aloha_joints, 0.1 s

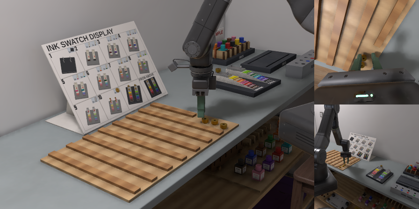R joints -42 48 106 0 26 -11, 402 223 42, 0 0 -100, 79 -61 0, 29. Torso joints 466. Base. Camera -626 911 566, 82 -43 -37, -48 -88 -4
[-0.737, 0.840, 1.843, 0.003, 0.458, -0.184, 0.27, 0.466, 0.000, 0.000, 0.000]

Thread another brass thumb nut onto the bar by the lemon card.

[-0.749, 0.832, 1.865, 0.002, 0.443, -0.329, 0.27, 0.466, 0.000, 0.000, 0.000]
